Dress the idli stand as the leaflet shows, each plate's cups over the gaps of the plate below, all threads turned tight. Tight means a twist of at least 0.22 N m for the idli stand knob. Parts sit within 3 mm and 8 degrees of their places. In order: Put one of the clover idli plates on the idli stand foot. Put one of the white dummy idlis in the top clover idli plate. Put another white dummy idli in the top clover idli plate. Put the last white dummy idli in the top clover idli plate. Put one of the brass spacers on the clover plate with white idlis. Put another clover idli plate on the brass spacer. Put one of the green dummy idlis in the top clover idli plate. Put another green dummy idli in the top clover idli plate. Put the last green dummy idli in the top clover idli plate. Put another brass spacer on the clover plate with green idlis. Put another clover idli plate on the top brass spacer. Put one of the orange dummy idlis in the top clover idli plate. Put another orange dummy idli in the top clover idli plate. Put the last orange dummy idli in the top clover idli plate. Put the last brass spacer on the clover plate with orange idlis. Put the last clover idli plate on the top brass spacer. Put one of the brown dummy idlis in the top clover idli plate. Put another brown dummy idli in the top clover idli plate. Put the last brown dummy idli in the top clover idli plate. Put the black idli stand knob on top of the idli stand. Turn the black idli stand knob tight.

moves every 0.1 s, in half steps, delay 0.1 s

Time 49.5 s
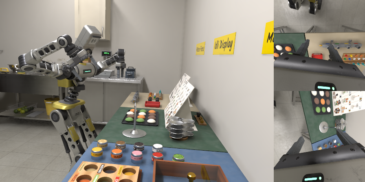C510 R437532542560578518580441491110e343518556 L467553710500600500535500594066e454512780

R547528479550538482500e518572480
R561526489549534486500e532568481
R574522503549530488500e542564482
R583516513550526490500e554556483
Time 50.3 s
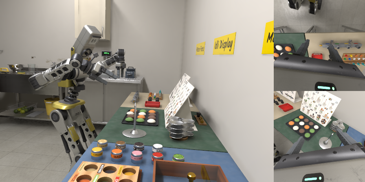C510 R469539546581547535553466422110e361545549 L467553710500600500535500594066e454512780

R626530587542514519500e606510505
R625534599537512526500e614498513
R618528609530512527500e610482521
R606520617523514524500e603470527
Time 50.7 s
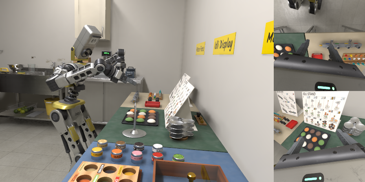C510 R496545566577548541548499412110e384546550 L467553710500600500535500594066e454512780

R593514617515514522500e599462534
R584510613507514520500e591458540
R573504608502516517500e579450545
R563500599499516512500e570446549
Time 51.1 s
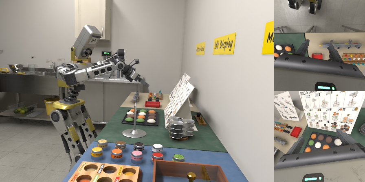C510 R517547592573557538537515408110e406538558 L467553710500600500535500594066e454512780

R553496588496516507500e561444551
R546492578495516505500e549448550
R540486570493516502500e544446553
R534488561492516498500e536448551
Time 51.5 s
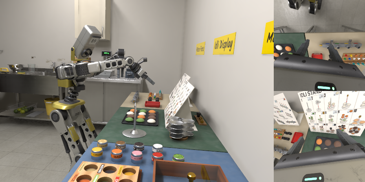C510 R528546611573562528525513404110e420526569 L467553710500600500535500594066e454512780

R530486551491514496500e527452548
R524482541491512496500e519458544
R520482534491510494500e516462541
R517482529491510494500e513466538
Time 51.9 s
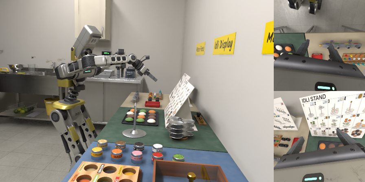C510 R534542622578561516515506401110e427516580 L467553710500600500535500594066e454512780

R515484522493508494500e508474531
R510486517495506495500e506478524
R507492512497504495500e504484518
R504492507
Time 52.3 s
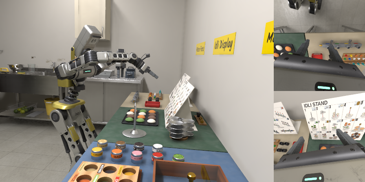C510 R537539627581558508510501400110e429509588 L467553710500600500535500594066e454512780

R503496503498502499500
hold
R500500500500500500500
hold
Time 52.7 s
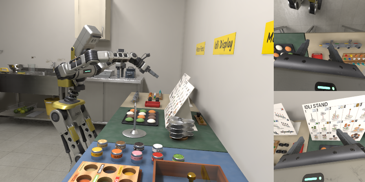C510 R538538627581558507509500400110e429508589 L467553710500600500535500594066e454512780

hold
R500504500 L500504500
R500514500e500512500 L500512500e498512499
R500528500e500526500 L500526500e498526499
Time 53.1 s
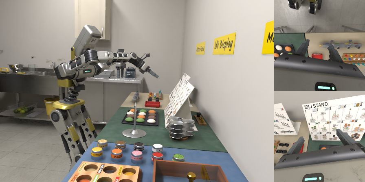C510 R538540627581558507509500400110e429510588 L467555710500600500535500594066e454513780

R500540500e500538500 L500540500e500538500
R500548500e501542498 L500550500e501544502
R500546500e501542498 L500546500e499542502
R500542500e500540500 L500542500e500540500
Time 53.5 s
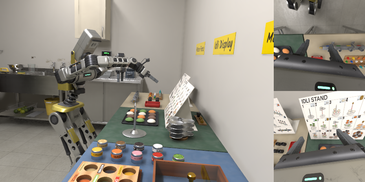C510 R538548627581558507509500400110e429516588 L467563710500600500535500594066e454519780

R500540500e500540500 L500540500e500540500
R499540502e500540500 L500540500e500540500
R499538502e500538500 L500538500e500540500
R500536500e500538500 L500536500e500538500
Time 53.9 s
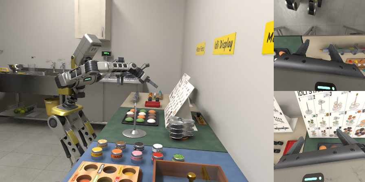C510 R538558627581558507509500400110e429527588 L467573710500600500535500594066e454531780

R500536500e500538500 L500536500e500538500
R500540500e500538500 L500538500e500538500
R500538500e500538500 L500536500e500538500
R500528500e499534502 L500528500e498534499
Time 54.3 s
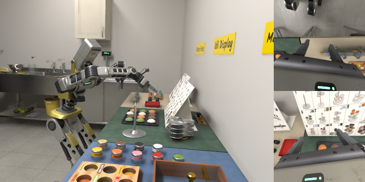C510 R538566627581558507509500400110e430533588 L467580710500600500535500594066e454537780

R500514500e498522501 L500514500e499522498
L500504500
hold
hold
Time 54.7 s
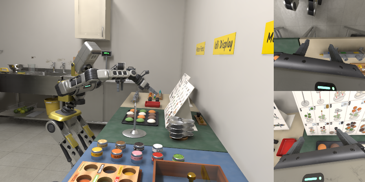C510 R538568627581558508509500400110e429538589 L467583710500600500535500594066e454542780

hold
hold
B500500497
B500500489
B500500478
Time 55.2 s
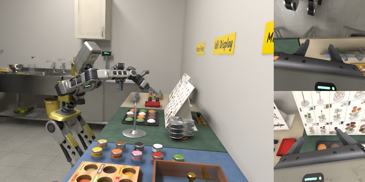C510 R537568626581558507508500400110e428538588 L467583709500600500536500593066e456542779

R499500498 L501500498 B500500468
R499500496 B500500458
L501500498 B500500450
B500500442
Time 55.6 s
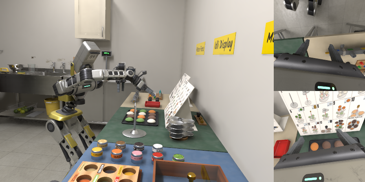C510 R532568612582558500500500400110e420538584 L469583701500600500544500590066e464542772

B500500435
B500500430
R498500499 B500500426
B500500423
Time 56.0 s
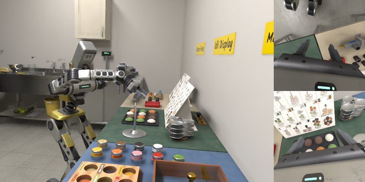C510 R516568583580558484480500402110e401538577 L472583683500600500561500580066e480541753

B500500421
R500500500 B500500421
B500500422
B500500425
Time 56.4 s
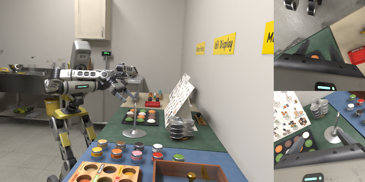C510 R489568553574558465458500409110e376538575 L470583660500600500578500563066e495541727

B500500429
B500500434
B500500440
B500500448
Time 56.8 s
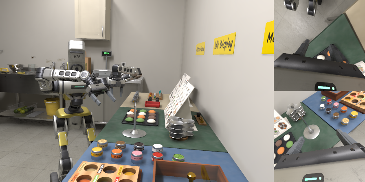C510 R455568530564557449437500422110e349538579 L463583639500600500591500542066e503541694

R502500501 B500500457
B500500466
B500500475
R502500501 B500500485
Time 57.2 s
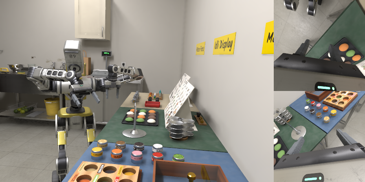C510 R438568522557558442429500430110e340538582 L458583629500600500595500532066e504541683

R504500501 L501500502 B501500495
B507500500
B517500501
B528500500
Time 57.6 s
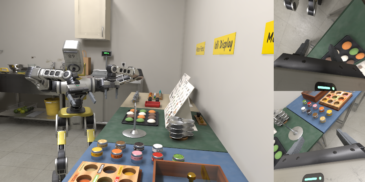C510 R435568520556557440427500432110e338538582 L457583627500600500596500529066e505542679

B538500500
B547500500
B554500500
B559500500
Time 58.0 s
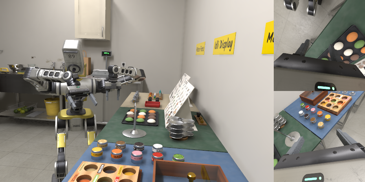C510 R440568502556557440427500432110e344538561 L463583609500600500596500529066e511542658

B563500500
B566500500
B567500500
B565500500
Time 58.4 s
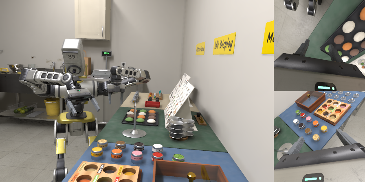C510 R447568478556558440427500432110e351538541 L470583585500600500596500529066e517542638

B562500500
B557500500
B551500500
B544500500
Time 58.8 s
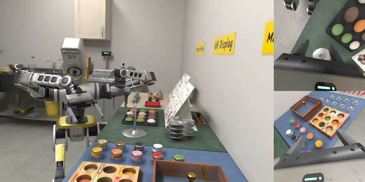C510 R456569449556558440427500432110e360538509 L479583556500600500596500529066e527542606

B535500500
B525500500
B515500500
B505500502
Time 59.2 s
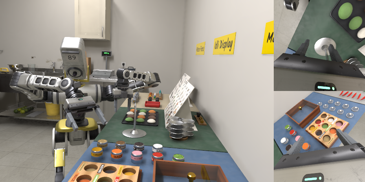C510 R460569436556558440427500432110e363538499 L483583543500600500596500529066e530542596

B500500508
B499500518
B500500529
R502502501 B501500540
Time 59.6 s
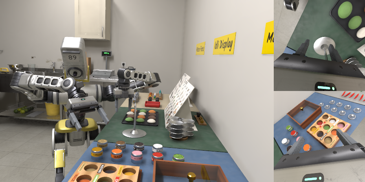C510 R464568437557557442429500430110e366538497 L484583544500600500595500532066e530542598

B501500549
R504500501 B500500558
L501500502 B500500565
R501500502 B500500571
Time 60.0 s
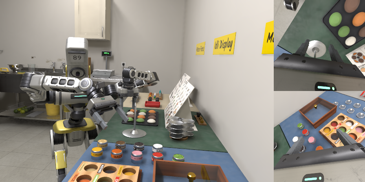C510 R487569447565558451439500420110e381538492 L490583556500600500589500545066e528542616

B500500574
B500500577
B500500578
B500500577
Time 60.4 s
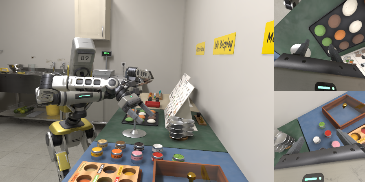C510 R521569473575558469462500408110e411538490 L497583580500600500575500566066e517542651

B500500574
B500500570
B500500565
B500500558
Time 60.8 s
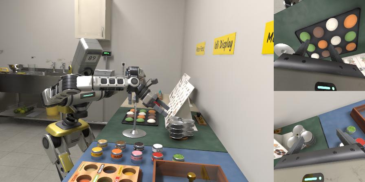C510 R545569502581558486483500401110e433538494 L498583601500600500558500581066e502542674

B500500549
B500500539
R499500498 L501500498 B500500529
B500500518
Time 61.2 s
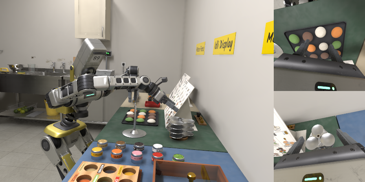C510 R556569522582558497496500400110e443538498 L496583613500600500547500588066e493542684

hold
R499500498 L501500498
hold
hold
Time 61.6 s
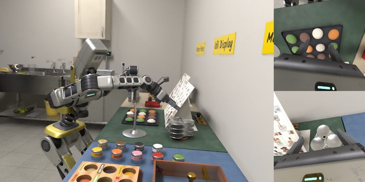C510 R558569526582558499499500400110e446538499 L496583616500600500545500590066e490542686

hold
R496516493500500500460 L496516499501506502500
R491532485500500500460 L493536496502510507500
R498536485500500500460 L489552493504514509500
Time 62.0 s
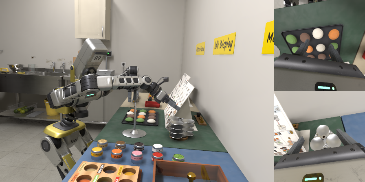C510 R557571525582558499499500400087e445539497 L495586615499600501547500588066e491543686

R506530491500500500468 L489558495506516510500
R505518497 L492550498504512507500
R502506501 L496536499
L498518499500502500500
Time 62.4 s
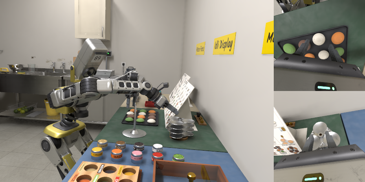C510 R558576523582557499499500400040e446541496 L493596614493600505555500584066e494545684

hold
hold
hold
R517514498
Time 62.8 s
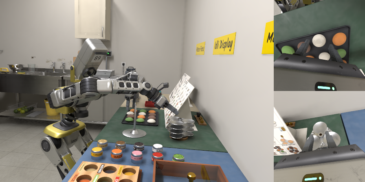C510 R557576523582557499499500400040e446541496 L493598614493600505555500583066e494546684

R534530496
R532540498
R519534499
R509520498
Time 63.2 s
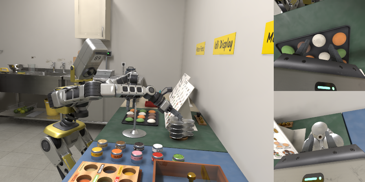C510 R563583523582558499499500400040e450547500 L493598614493600505555500583066e494546684

hold
R500500500
hold
R500500500500500500460
hold
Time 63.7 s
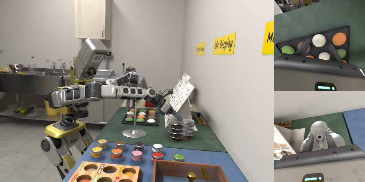C510 R564584523582558499499500400032e451548500 L493598614493600505555500583066e494546684

hold
hold
R500496500
R500476500
R496454499
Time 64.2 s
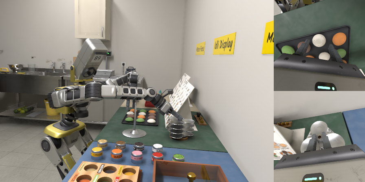C510 R564584523582558499499500400020e451547500 L493598614493600505555500583066e494546684

R479438494500490500500
R460434487500480500500
R443446479500472500500
R433464478500466500500
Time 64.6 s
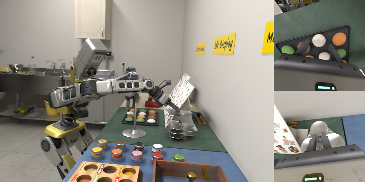C510 R556570520581558510512500401020e443543492 L493598614493600505555500583066e494546684

R427474479501464498500
R423476478500464500500
R423476478500462500500
R425476478500462500500
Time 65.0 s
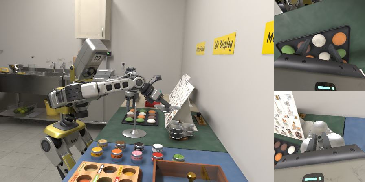C510 R540564515576557531538499408020e430547479 L493598614493600505555500583066e494546684

R424478476502464501500
R424476476502464501500
R423476478500462500500
R423476478499462502500
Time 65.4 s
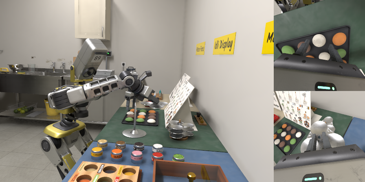C510 R525559511567557548559500419020e422551473 L493598614493600505555500583066e494546684

R426480476499466502500
R431480478500468500500
R447484482500474500500
R464490488499482502500e490498497
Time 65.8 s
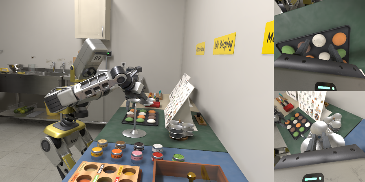C510 R508554505552557564578499438020e415554469 L493598614493600505555500583066e494546684

R483496495e490494499
hold
R500500500
hold
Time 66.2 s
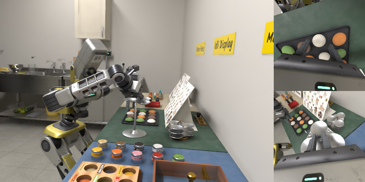C510 R506553505549558566580500440020e414553469 L493598614493600505555500583066e494546684

R499500504
R496500522
R493500544
R491500568
R488500586
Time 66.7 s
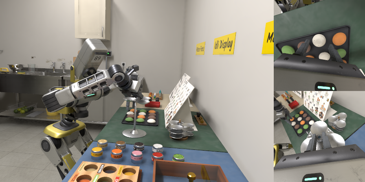C510 R505553510549558566580500440020e414553469 L493598614493600505555500583066e494546684

R487506588
R488512577
R491518551
R495524528
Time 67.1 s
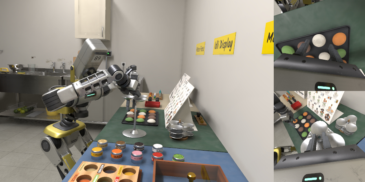C510 R502555529549558565580500440020e414552469 L493598614493600505555500583066e494546684

R497524510
R499520502502500501500
R500516500
R500514500
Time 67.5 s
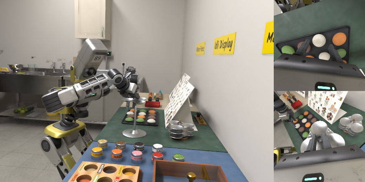C510 R502560531549557566580500440020e413555469 L493598614493600505555500583066e494546684

R500508500
hold
R500500500
hold
R500502500
R500514500
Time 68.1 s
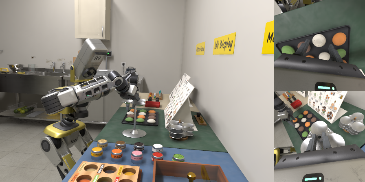C510 R502562531549557566580500440020e413555468 L493598614493600505555500583066e494546684

R500528500
R500540500e491510496
R500550500
R501566498
